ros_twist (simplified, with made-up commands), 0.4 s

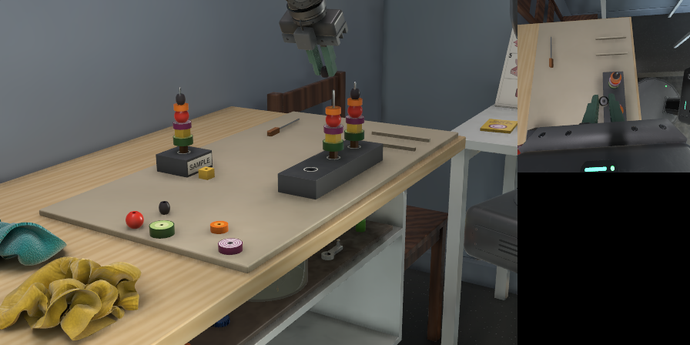R 494 134 215, 18 -47 -87, -94 -34 -1, 17. Base. Camera -524 1080 461, 75 -58 -31, -62 -79 -3

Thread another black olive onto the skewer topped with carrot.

twist: {linear: {x: -0.078, y: 0.027, z: -0.022}, angular: {x: 0.00, y: 0.00, z: 0.00}}
gripper: {position: 0.016}
cmd_vel: {linear: {x: 0.000, y: 0.000}, angular: {z: 0.000}}
